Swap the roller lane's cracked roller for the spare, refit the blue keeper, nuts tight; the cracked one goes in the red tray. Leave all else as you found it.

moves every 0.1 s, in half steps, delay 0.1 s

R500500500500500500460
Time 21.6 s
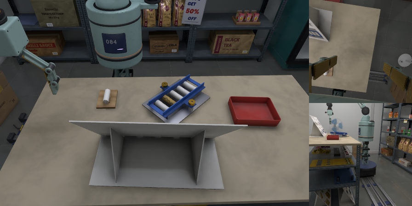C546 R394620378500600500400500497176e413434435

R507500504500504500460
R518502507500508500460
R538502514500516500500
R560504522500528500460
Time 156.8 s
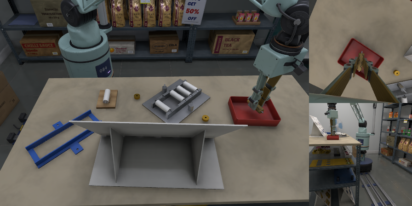C546 R601647392500600500408500461023e510525457

R500544500
R500526500
R500508500
R500504500500500500513
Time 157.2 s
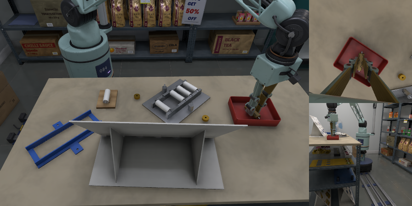C546 R601654392500600500408500461023e511527456

R500502500
hold
hold
hold
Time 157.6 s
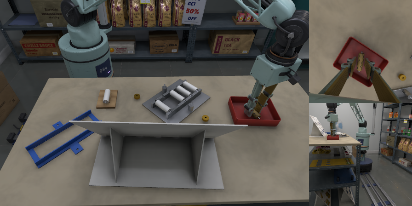C546 R601654392500600500408500461036e512527456

hold
R500488500
R500472500
R499444502
R492426501500500500503
R464426506500502500500
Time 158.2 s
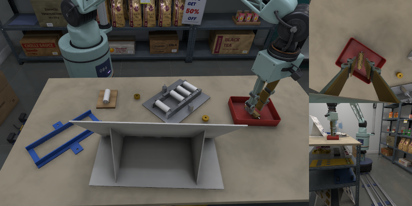C546 R601646393500600500408500461036e509522458

R431442510500504500500
R406466512500506500500
R395486513502508501500
R392500513503508503500
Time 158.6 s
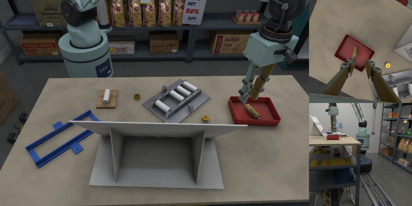C546 R586635395501600499407501464039e495505462

R392498516502508504500
R393498515502508504500
R392498516502508504500
R392500513502508504500
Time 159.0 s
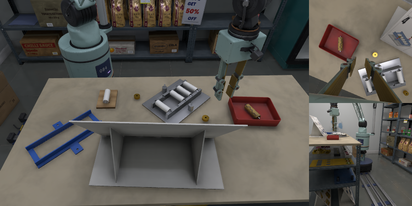C546 R563635398502600499405501470039e481491466

R393500515502508504500
R393500515502508504500
R392500516502508504500
R391498515502508504500
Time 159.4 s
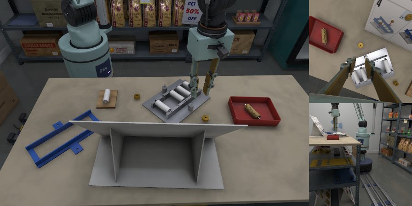C546 R540635401502600499403501475039e467481469

R393498515502508504500
R393500515503508505500
R393500515503508505500
R393500512502508504500
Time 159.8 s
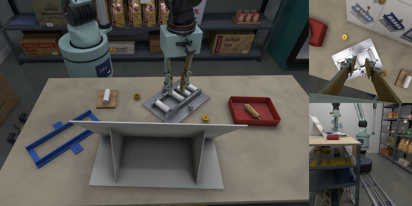C546 R517635404502600499402501481039e454474473

R392498513502508504500
R393500515502506504500
R393500515502506504500
R393500515500508506500
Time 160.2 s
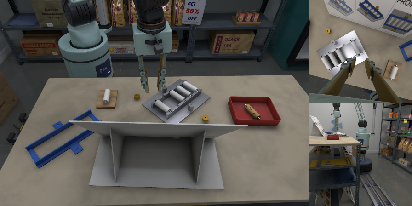C546 R493635407502600500401502486039e440468477

R392500513500508506500
R392500513500508506500
R392500513502508504500
R395502513502508504500
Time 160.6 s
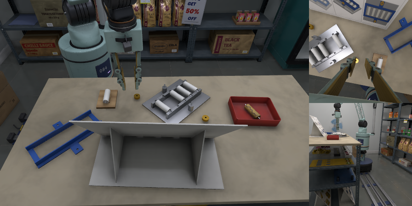C546 R470635410502600499400502493039e428463481

R397506513500508506500
R418522510
R444536508500502506500
R473540501
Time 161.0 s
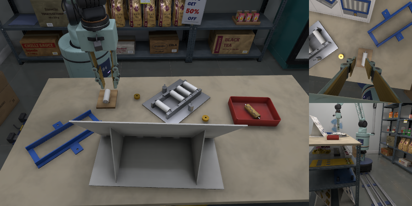C546 R451638413502600499400502497039e421462481

R492530501
R500516497
R500506500
hold
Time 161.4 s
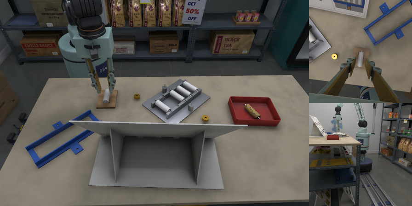C546 R449644413500600500400500497039e423463477

hold
R501508498
R501518498
R500530500
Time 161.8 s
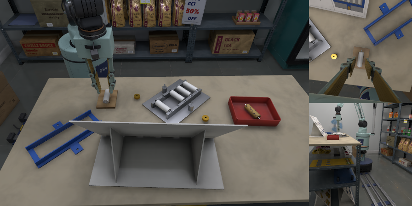C546 R449645413500600500400500497039e424464476

R500534500
R500530500
R500522500
R499510502
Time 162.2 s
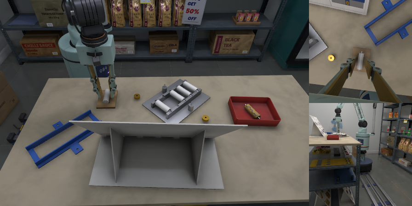C546 R449651413500600500400500497039e426467470

hold
hold
R501500498500500500479
hold
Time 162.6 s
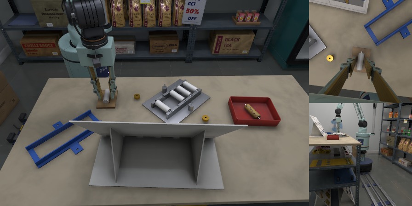C546 R449652413500600500400500497039e426467470

R500500500
hold
hold
hold
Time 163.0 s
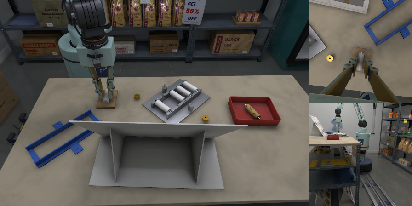C546 R449652413500600500400500497023e426467470

R500500500500500500495
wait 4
R500488500
R500472500
R507448501
R518432497500498500500
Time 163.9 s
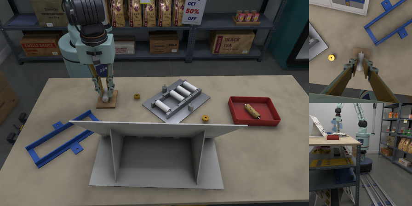C546 R449646413500600499400500497023e424464475

R545434493500490500500
R574450487502478501500
R597474485503470500500
R602492484503466500500
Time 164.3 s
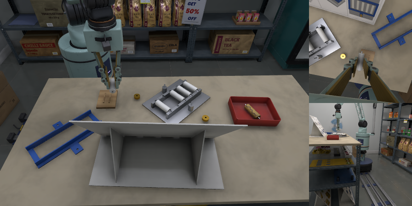C546 R463635411498600500401498483023e428463481

R606502483501464496500
R608504484501464496500
R608502484500464494500
R606502483500464494500
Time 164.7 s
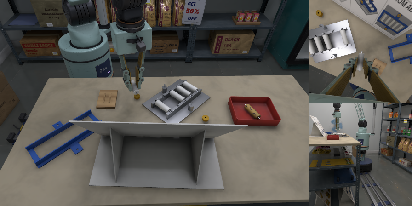C546 R486635408498600500409498458023e440467477

R606502483500464494500
R606504483501466496500
R604510483500468497500
R594522485498470496500
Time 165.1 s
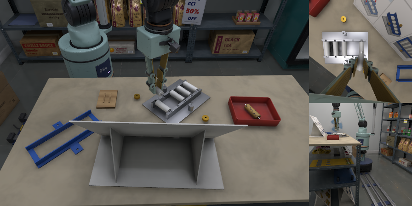C546 R508635404498600500423498437023e452473472

R566542490500480494500
R538556495
R515548497
R504532498
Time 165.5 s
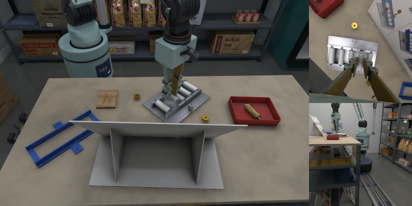C546 R518645403499600501428500430023e461480467

R498514499
hold
hold
hold
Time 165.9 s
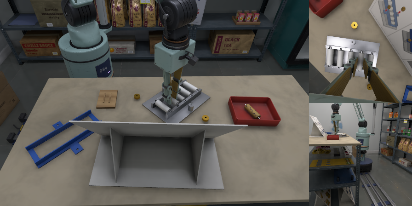C546 R518647403500600500428500430023e461480466

hold
R502502501
hold
R500506500
R500508500
R500510500
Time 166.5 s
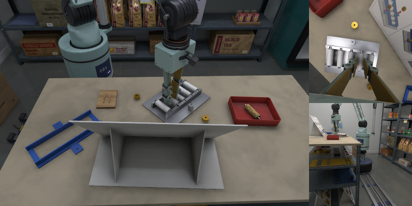C546 R518648403500600500428500430023e462481466

R500508500
R500508500
R499508502
R500506500
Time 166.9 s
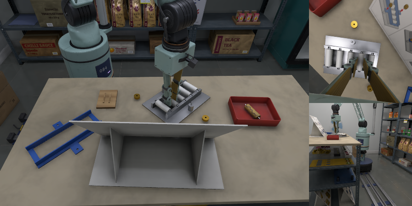C546 R518650403500600500428500430023e462481465

hold
hold
R500500500
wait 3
R500500500500500500510
R500500500500500500508
hold
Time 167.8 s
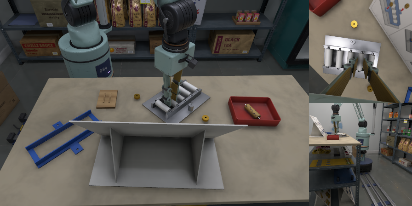C546 R518650403500600500428500430024e462481465

hold
hold
hold
R500490500
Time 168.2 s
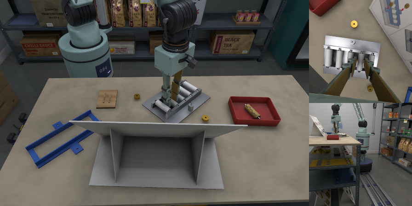C546 R518650403500600500428500430031e462481465

R498474499
R491448498
R478434495500498500540
R445442490500482500540
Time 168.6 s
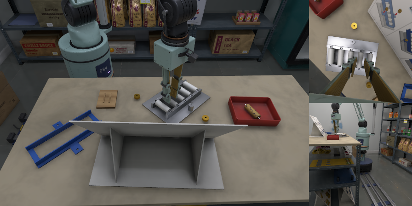C546 R516640402500600500429500430031e457477469

R413466482502466501540
R396486477502456501540
R394494476500454503540
R393500478500454503540
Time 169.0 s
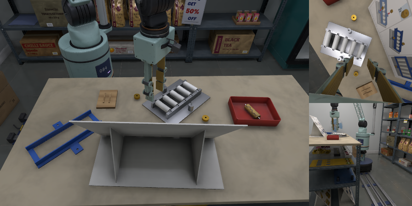C546 R495635398501600500452500412071e444472470

R393502475500454503500
R393500475499452504500
R393500478499452504500
R393500475499454504500
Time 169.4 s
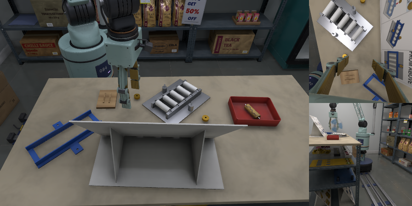C546 R473635393502600500486500401100e433469469

R393500472499454504500
R398500466499454504500
R399500459499454504500
R401502450499452504500
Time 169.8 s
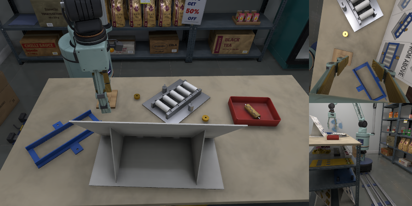C546 R450635386502600500521500402100e422468466

R405500446499452504500
R411500438498452506500
R414502435498452506500
R421506433497454503500
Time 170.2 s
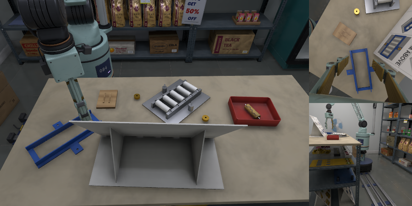C546 R431635373501600501555500416100e413471458

R428516436497460503500
R449536455497476503500
R472554474
R491552489496500505500
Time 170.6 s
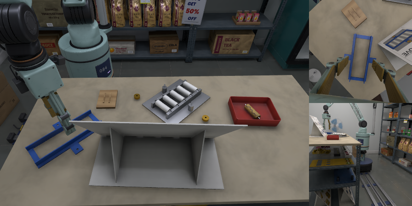C546 R420642363502600501570500429100e409477448

R500536497
R502518501
hold
hold
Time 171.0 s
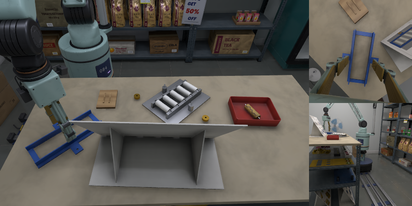C546 R419647363500600500570500428100e409478446

hold
R501508498
R501518498
R501528498
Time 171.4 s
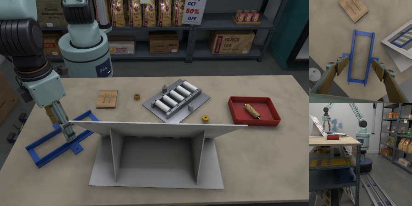C546 R420648363500600500570500428099e410479445

R498532499
R498528499
R500520500
R502510501
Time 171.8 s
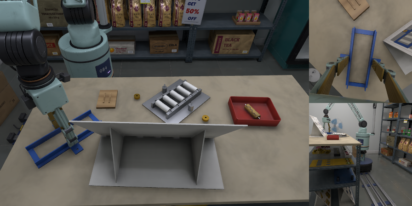C546 R419654363500600500570500428100e410481441

hold
hold
R500500500500500500477
hold
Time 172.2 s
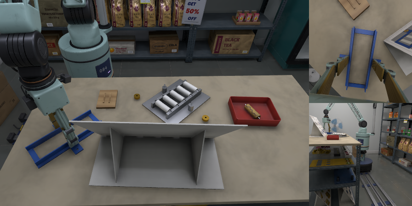C546 R420654363500600500570500428100e410482441

hold
hold
hold
hold
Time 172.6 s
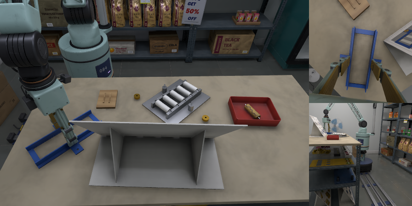C546 R420655363500600500570500428083e410482441

hold
R500500500500500500492
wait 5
R500486500
R500470500
R499442502
R502424504
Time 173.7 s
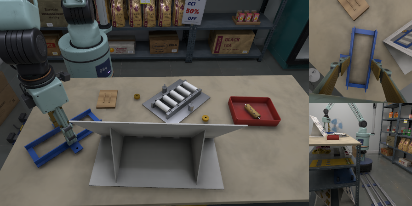C546 R420650363500600499570500428083e410479445

R514422530
R529438556
R542466580
R550488592
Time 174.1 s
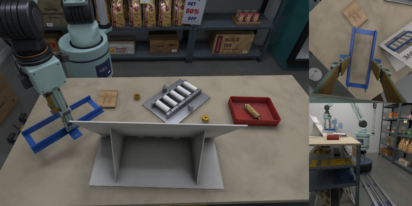C546 R423635371500600498570499428083e411470460

R563500590
R572500582
R586500565
R596500550
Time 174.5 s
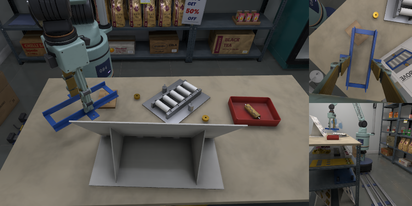C546 R437635389499600498570499428083e418465471

R604502538
R608502531
R610502528
R610502525
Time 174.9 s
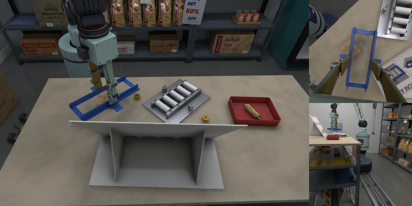C546 R459635397498600499570501428083e429466474

R610502522
R611500521
R611500521
R611502521
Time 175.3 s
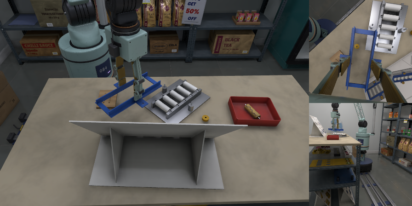C546 R483635402498600499570501428083e440468474

R611502521
R611502521
R611502521
R609504519
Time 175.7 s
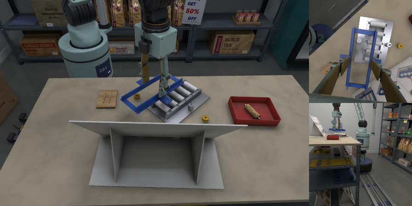C546 R506635407498600499570501428083e452472475

R598510517
R582520514
R548526509
R519526503
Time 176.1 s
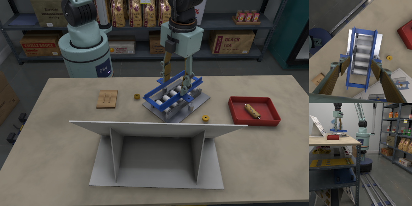C546 R525638411498600500570501428083e463477474

hold
R500504500
hold
hold
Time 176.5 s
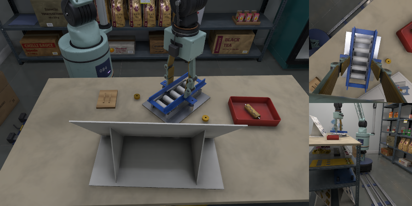C546 R525640411500600500570500428083e462477473

hold
R501502498
hold
R498506499
R498508499
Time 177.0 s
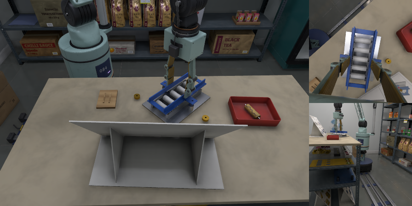C546 R526641411500600500570500428083e463478473

R500510500
R500508500
R500508500
R500508500
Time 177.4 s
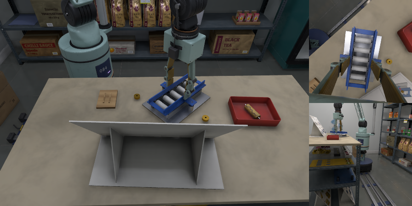C546 R525643411500600500570500428083e464479472

R500510500
R500510500
R500508500
R500506500
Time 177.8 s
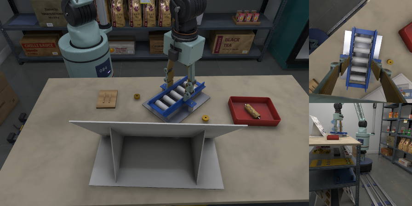C546 R525645411500600500570500428083e465479471

R500504500
hold
hold
R500500500
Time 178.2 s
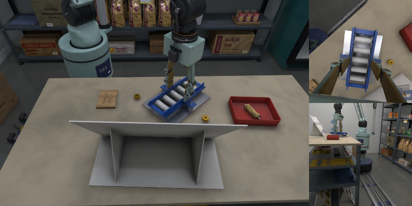C546 R525646411500600500570500428083e465479471

hold
hold
hold
hold
hold
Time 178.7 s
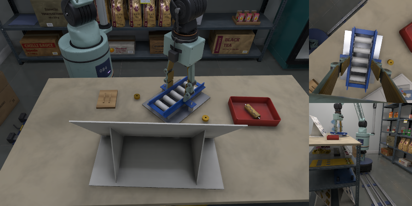C546 R526645411500600500570500428083e465480471

hold
hold
hold
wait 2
R500500500500500500513
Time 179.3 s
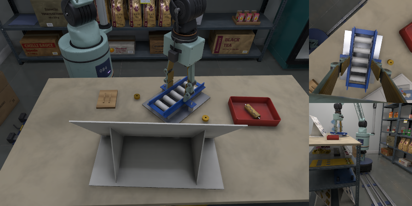C546 R526646411500600500570500428083e465479471

hold
hold
hold
hold
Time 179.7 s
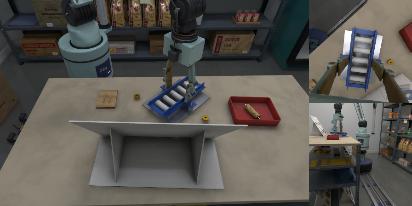C546 R526646411500600500570500428096e465479471

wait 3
R500488500
R501474498500500500460
R512456489500498500460
R526450475500490500460
R547464453502468501460
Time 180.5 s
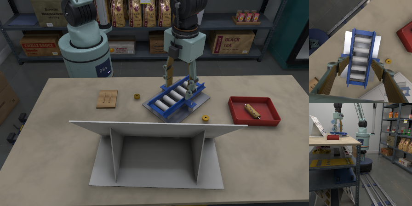C546 R527639409500600499571499429083e463478473

R566484435502446501464
R577500424502434501500
R575502427500434500500
R568514432497442497500
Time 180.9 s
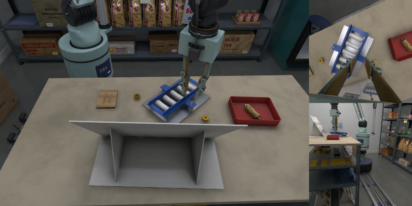C546 R541635396499600501593502462040e473488463

R560528441497452497500
R542546460497472497500
R522560480
R506552492
